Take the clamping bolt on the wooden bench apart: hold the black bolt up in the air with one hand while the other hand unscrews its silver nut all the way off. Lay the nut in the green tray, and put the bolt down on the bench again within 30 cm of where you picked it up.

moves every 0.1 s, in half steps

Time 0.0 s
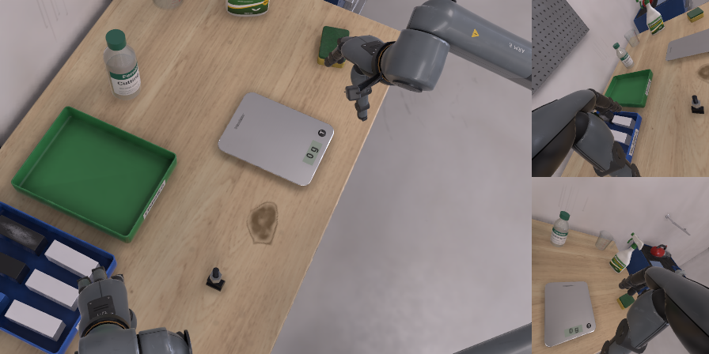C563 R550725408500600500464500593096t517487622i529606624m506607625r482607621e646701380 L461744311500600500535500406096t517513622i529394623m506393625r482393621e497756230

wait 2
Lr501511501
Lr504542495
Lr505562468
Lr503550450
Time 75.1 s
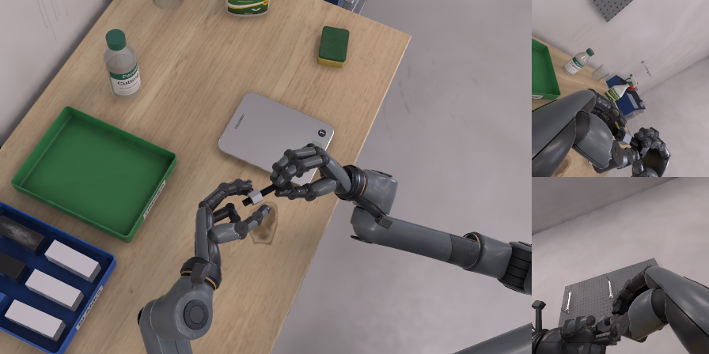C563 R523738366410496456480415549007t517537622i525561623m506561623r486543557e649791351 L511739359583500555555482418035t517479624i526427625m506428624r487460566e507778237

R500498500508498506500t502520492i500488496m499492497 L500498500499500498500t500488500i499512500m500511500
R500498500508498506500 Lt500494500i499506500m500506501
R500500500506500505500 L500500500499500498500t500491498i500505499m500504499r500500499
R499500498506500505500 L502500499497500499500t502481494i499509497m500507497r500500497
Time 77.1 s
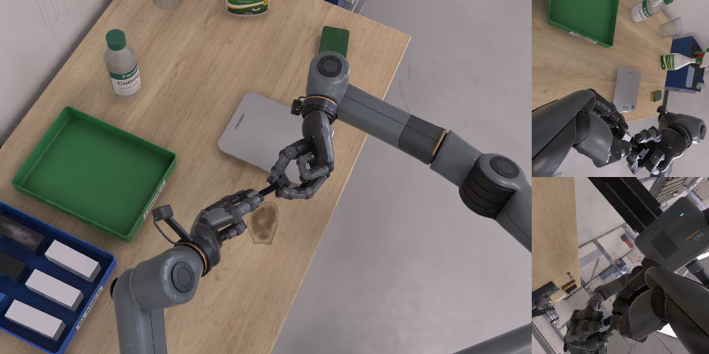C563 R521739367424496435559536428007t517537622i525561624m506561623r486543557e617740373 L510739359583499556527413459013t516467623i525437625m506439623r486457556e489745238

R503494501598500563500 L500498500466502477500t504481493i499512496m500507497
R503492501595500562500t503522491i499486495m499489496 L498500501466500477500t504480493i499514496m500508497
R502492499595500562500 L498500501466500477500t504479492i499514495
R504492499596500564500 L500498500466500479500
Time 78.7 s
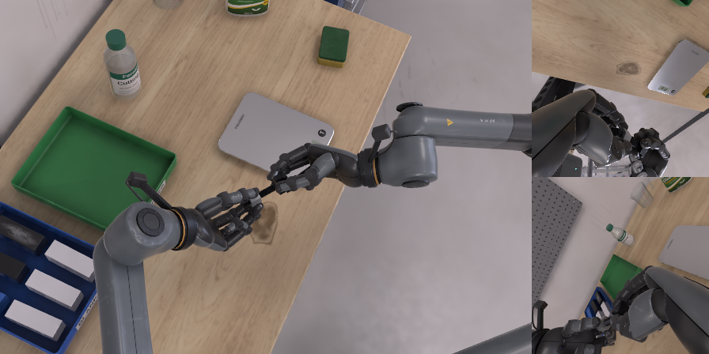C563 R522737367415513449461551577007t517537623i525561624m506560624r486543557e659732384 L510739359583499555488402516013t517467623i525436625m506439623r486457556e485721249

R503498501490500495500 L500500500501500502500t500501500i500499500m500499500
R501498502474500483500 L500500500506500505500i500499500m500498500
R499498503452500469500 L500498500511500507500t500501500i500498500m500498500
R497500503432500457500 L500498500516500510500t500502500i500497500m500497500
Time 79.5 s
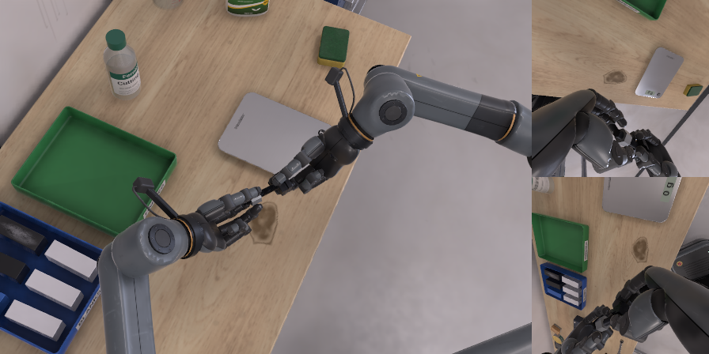C563 R522738368422511439507599509007t517537623i525561624m506560624r486543557e643732383 L510739359583500555504400494033t517477624i526428625m506429624r487459561e485731244

R498504501408500441500 L502498499532500521500r500501505
R500506500410500441500 L502500499532500521500r500500504
R500506500410500441500 L502500499532500521500
R499508498410500441500 L503498501534500521500
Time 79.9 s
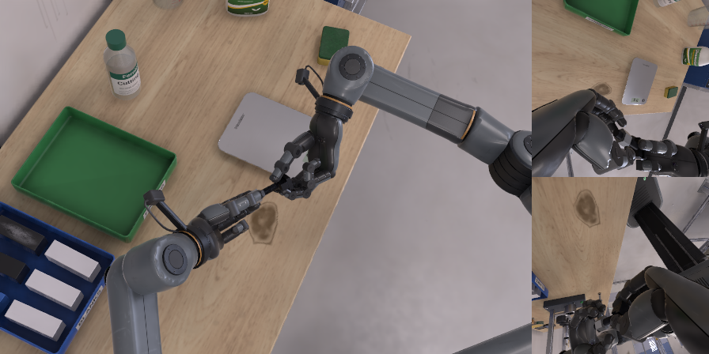C563 R522738368425501434547571448007t517537623i525561624m506561624r486543557e626735378 L510739359583500555520407470034t517479623i526427625m506428624r487460566e488739240

R501508496410500441500 L503498501534500521500
R503506495410500441500 L502500499532500521500
R503506495410500441500 L501500497532500521500
R505506494410500441500 L502500499534500521500
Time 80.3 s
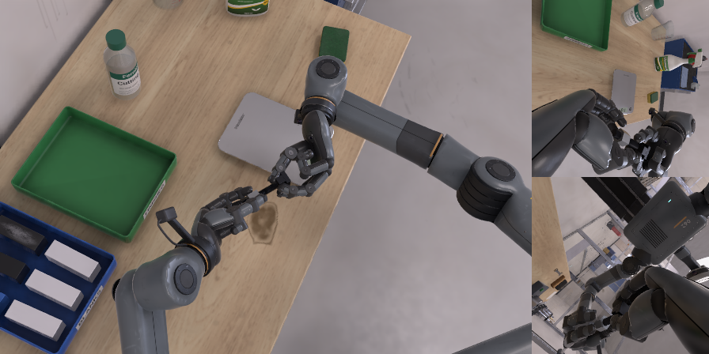C563 R522739367423492437563499423007t517537623i525561624m506560624r486543557e614745369 L510739360584500555534421449035t517479623i526427625m506428624r487460566e491749237

R505504494410500442500 L502500499532500521500
R505502494410500442500 L502500499532498521500
R505500496410500442500 L504502499532498521500
R506498494410500442500 L501502497532500521500e525548494
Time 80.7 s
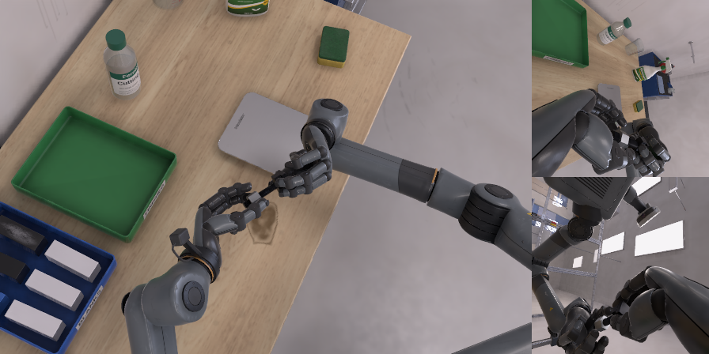C563 R522739367419488443550435443007t517537623i525561624m506560624r486543557e624764366 L510739360583500555544439434035t517479623i526427625m506428624r487460566e496760235

R506496494408502441500 L501500497534500521500
R505496494410502442500 L501500497531500519500
R505496494410500441500 L501500497531500519500
R505496494410500442500 L502502499531500519500
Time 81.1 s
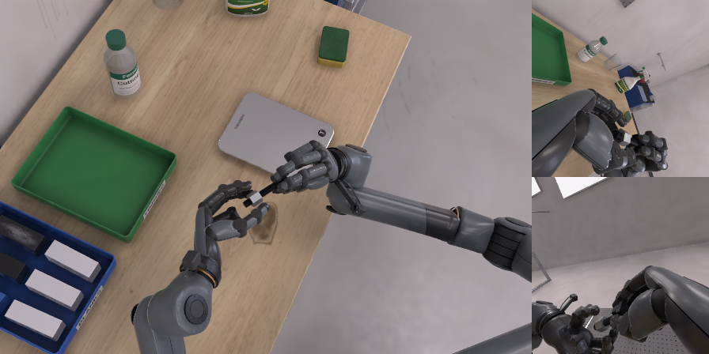C563 R522739366413491451505401510007t517537623i525561624m506560624r486543557e641783358 L510739359583500555552468421035t517479623i526427625m506428624r487460566e503771235

R503496497418502446500 L500502500529500518500
R503498497447502464500 L500500500516500512500
L500500500
hold
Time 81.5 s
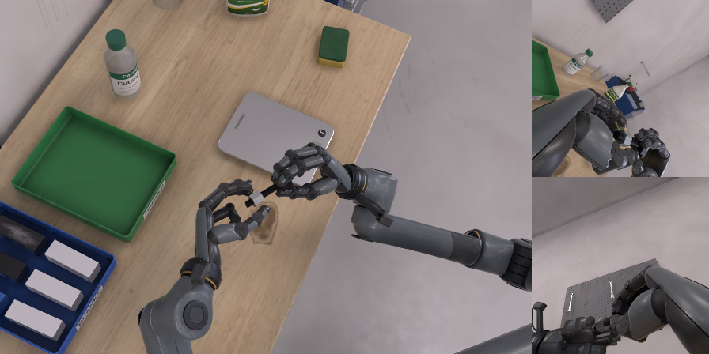C563 R523738366411495455480415548007t517537623i525561624m506560624r486543557e649790352 L511739359583500555555483418035t517479623i526427625m506428624r487460566e507778237

hold
R499498498
hold
R499498498503502501500 Lt500495500i499506500m500505500
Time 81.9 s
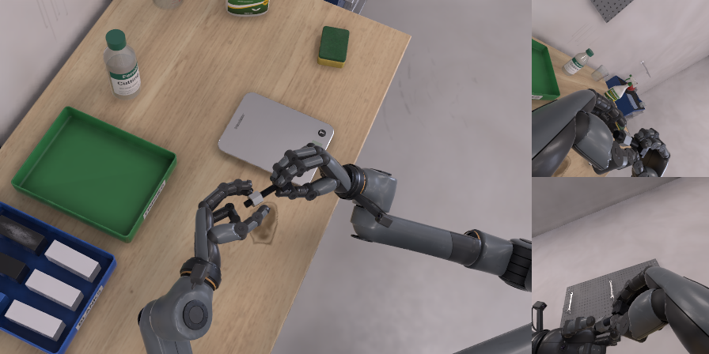C563 R523738366411495455480414547007t517537623i525561624m506560624r486543557e649790352 L511739359583500555555483418034t517479623i526428625m506428624r487460566e507778237

R499498498504504501500 L499500498499500498500t500489500i499512500m500511500
R500498500507504502500 L499500498t500496500i500504500m500503500
R500498500508502504500 L502498499497500499500t500492498i500504499m500503499r500500499
R500498500508500506500 L502498499t501482495i499509497m500508497r500500497
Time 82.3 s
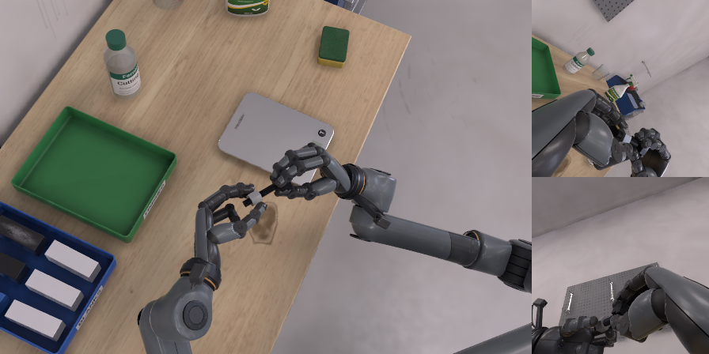C563 R523738366410496457483412544007t517537623i525561624m506560624r486543557e649790352 L511739359583500555554481418017t517469623i525436624m506435624r487460566e507777237

R500500500506500506500 L500500500497500499500t503472490i499515495m500514495
R500500500506500505500 Lt503475490i499515495r500500497
R501498497508500504500 L500500500497500499500t504478491r500500497
R502500499521498514500 L502500499492500494500t503484495i499512497m500506498r500500497
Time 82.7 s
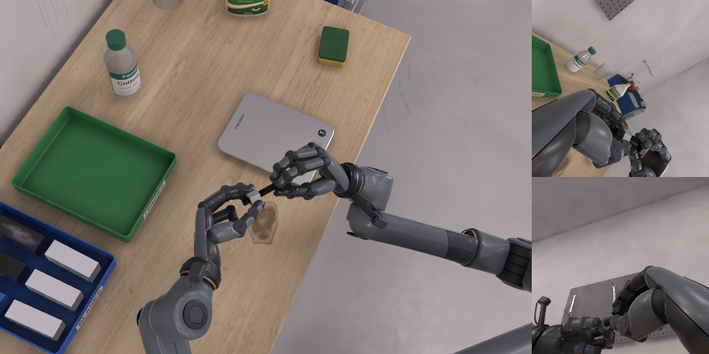C563 R523738366410495457486409540007t517537623i525561624m506560624r486543557e648789352 L510739359583500555554480418011t516466622i525436624m506439623r487460562e506777237

R500502500545498530500 L502498499484500490500r500500497
R499502503569500545500 L500498500476500484500i499512496r500500497
R497504503587500556500 L498500501471502480500t503484495
R497504503595498562500 L499498503468502479500t503485495i499511497m500505498r500499498
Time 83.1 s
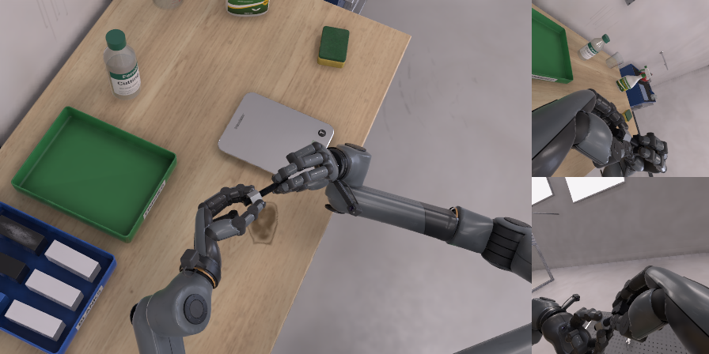C563 R523739366412489453515401495007t517537623i525561624m506560624r486543557e638781359 L510739359583499555551461423012t516467623i525437624m506440623r487460559e501769235

R497502505598498563500 L498498501466500477500t503485495i499510497m500504498e465436496
R497500505598498563500 L500498500464500478500t503486495r500499499
R497498503597498561500 L499498498464500478500r500499499
R497496503597500561500 L499496498466500477500t503484494i499511496m500505498r500499499
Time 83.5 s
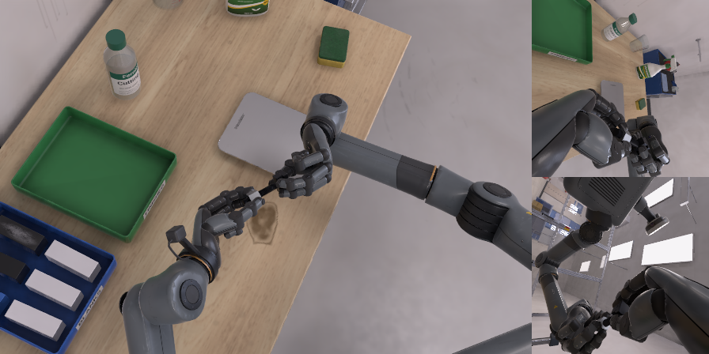C563 R522740367419486443554446436007t517537623i525561624m506560624r486543557e620760367 L510739359583500555542435437012t516467623i525437625m506439623r487458557e494756235

R497494503595500562500 L498498501466500477500t504480493i499513496m500507497r500499499
R499492504597498561500 L500498500466500477500t505476491i499514495m500508496
R499492504597498561500 L500498500466500479500t505476490i499515494m500509496
R501492504597500561500 L500498500466500479500t505475490i499516494m500510496
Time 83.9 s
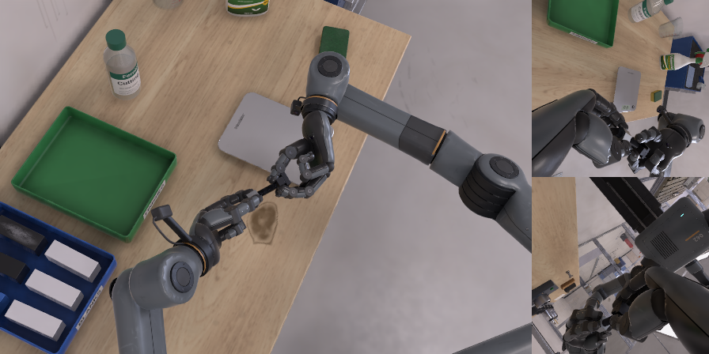C563 R521739367425494435559536428007t517537623i525561624m506560624r486543557e616742371 L510739359583499555527413459011t516466622i525437625m506440623r486457556e490746237

R501494502597500561500 L500498500464500478500t505476491
R503494501598500563500 L500500500464502478500
R503492501598500563500 L500500500466502477500t504477492i499516495m500508497
R504492499595500562500 L500500500466500477500t504479492i499515495e488448521
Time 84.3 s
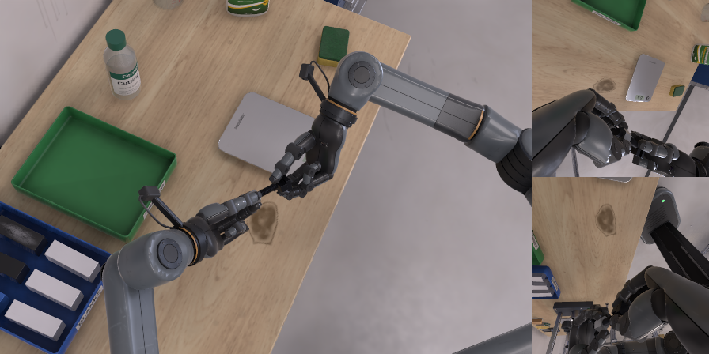C563 R521739368425505434532590470007t517537623i525561624m506560624r486543557e631734380 L510739359584499555513403480011t517466623i525436625m506440623r486457556e487736242

R503492497595500562500t502523491i500487496m500489495 L500500500466500477500t503483494i499513496m500506498
R505492496596500564500 L500500500468500479500t503484494i499512496
R505492496596500564500 L500500500471500480500t503487495m500504498
R505494494593500563500 L500500500474500483500t502491497i499510497m500502499
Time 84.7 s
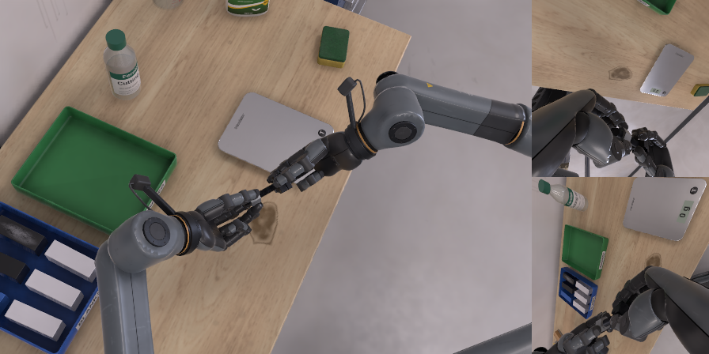C563 R522738368420515442482586548007t517537623i525561624m506560624r486543557e649733384 L510739359583499555495400507012t517467623i525436625m506440624r486457556e485726246

R505496494593500563500 L499500498477500486500i499509497
R506496492573500550500e548494499 L499500498484500490500t502488497i499510497m500503499
R506496492536500526500 Lt502485495i499511496m500505498
L499500498497500499500t503484495i499512496
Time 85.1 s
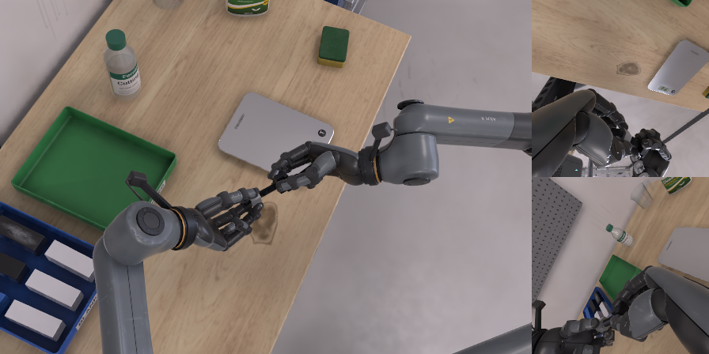C563 R522737367416514448461550577007t517537623i525561624m506560624r486543557e659732384 L510739359583500555489402516012t517467623i525437625m506440624r486457556e485720249

hold
L498500501t503485495i499511497m500504498
Lt503486496i499510497
Lm500503499
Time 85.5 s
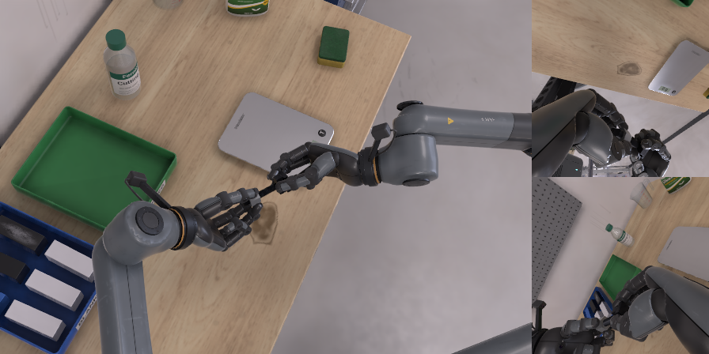C563 R522737367415514449462551577007t517537623i525561624m506560624r486543557e659732384 L510739359583500555489402517012t517467623i525437625m506440623r486457556e485720249

R502498499498498501500 Lt501493498i500505498m500502499
R500498500495498497500 Lt500500499i500500499m500501500
R501500502482500489500 L500502500t500501500i500499500m500499500
R501502502463500476500 Lt500501500i500498500m500498500
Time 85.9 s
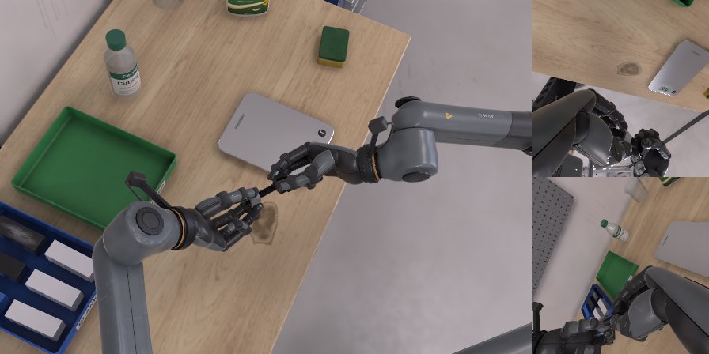C563 R522738367416514447465560572007t516537623i525561624m506560624r486543557e658732384 L510739359583500555489402517015t517469623i525435625m506439624r486457556e485720249

R500504506442500462500 L501502502499500498500t500501500i500498500m500497500
R498506507424500451500 L501504504497500499500t500502500i500497500m500497500
R498508507411500444500 L501506504497500499500t500509500i501492500m500491500r500501504
R497510505408500441500 L501506504497500499500i501493500m500491500r500501505
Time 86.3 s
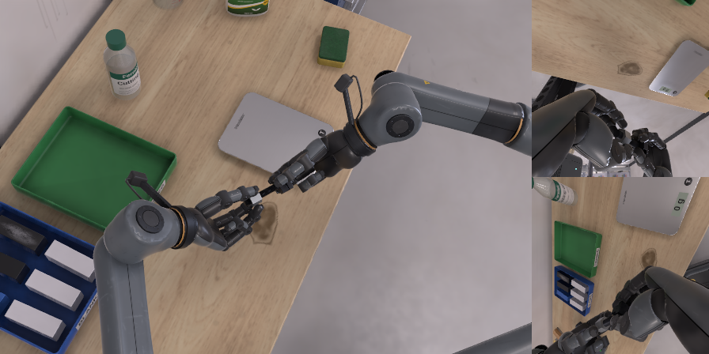C563 R522739368421512440496597524007t516537623i525561624m506560624r486543557e648732384 L510740360583500555488402518027t517474623i526429625m506432624r487458558e485719250

R497510505407500439500 L501504504497500499500i500497500m500493501r500501505
R499510504407500439500 L501504504497500499500t500503500r500501505e502486506
R499510504408500441500 L501504504497500497500r500501505e500494506
R501512502408500441500 L503504503r500501504e498502507
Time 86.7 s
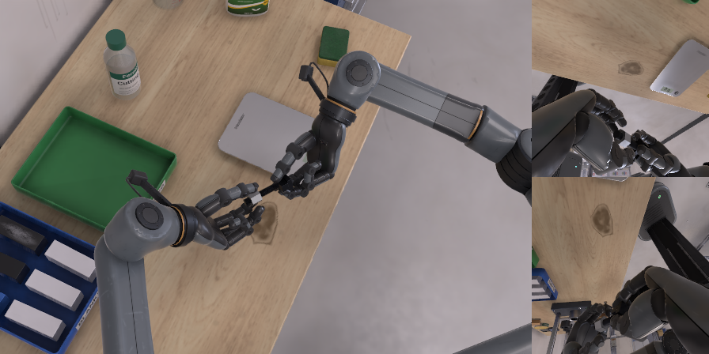C563 R522741369425503434539582459007t516537623i525561624m506560624r486543557e631734380 L510741361583499555486403520034t517479623i526428625m506428625r487459565e485717251

R501514502407500439500 L503506503497500499500
R502514499407500439500 L503508503497500499500
R501512497407500439500 L501504504497500499500
R503510497407500439500 L501502502497500499500
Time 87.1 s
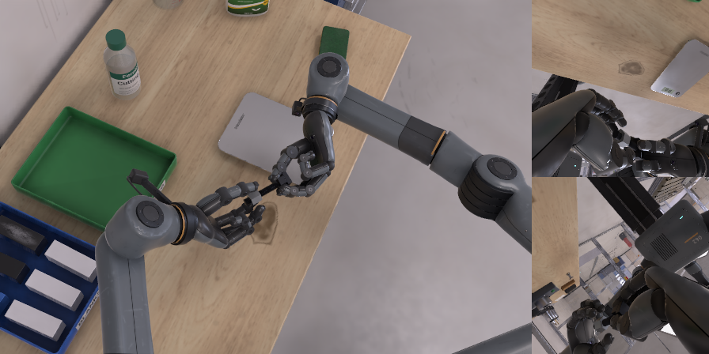C563 R522742369424492436563515423007t516537623i525561624m506560624r486543557e615742371 L510742362583500555485404522034t517479623i526428625m506428625r487460566e484719252

R503506495408500441500 L502500499497500499500
R505504494408500441500 L502500499495500497500
R506502494408500441500 L502500499
R506500494408500441500 L502500499497500497500
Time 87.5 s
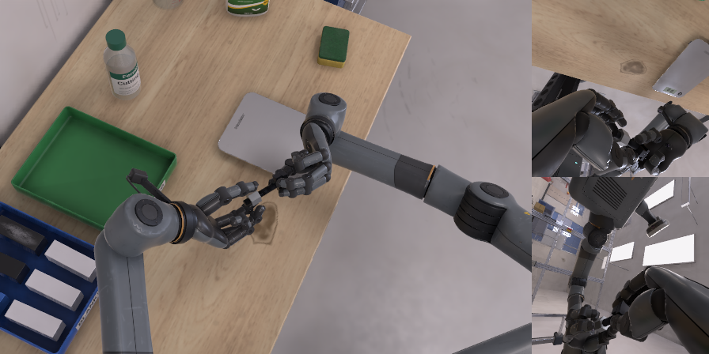C563 R522743369418487444551438441007t516537623i525561624m506560624r486543557e618759366 L510743362583500555484405525034t517479623i526428625m506428625r487460566e484720253

R505500494407500439500 L501500497497500497500
R505498494408500441500 L501500497497500499500
R505496494408502441500t504523490i500487495 L499500498497500499500
R505496494407502439500 L502500499495500497500
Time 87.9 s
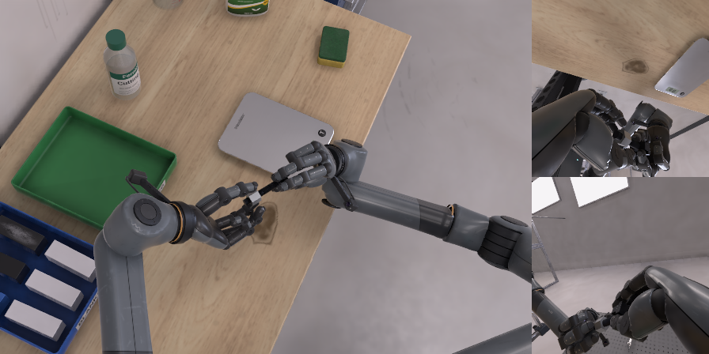C563 R523742368413490452512401499007t517537623i525560624m506560624r486543557e636780359 L510743361583499555482405527034t517479623i526428625m506428625r487460566e483721254

R505494494408502441500 L502500499495500497500
R503494495408502441500
R503496495429502453500 L499500498497500499500
R503498495466502477500
